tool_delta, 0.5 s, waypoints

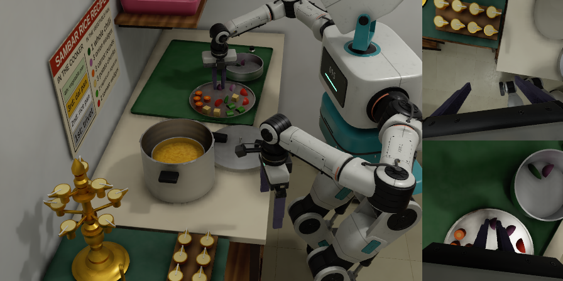R 2 1168 1834, -2 99 17, 99 0 13, 21. L 135 1032 1015, 0 100 0, -16 0 99, 128. Base. Camera 1190, -2 62 78, 100 3 0

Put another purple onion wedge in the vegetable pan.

R520508468502500487494 B500500500
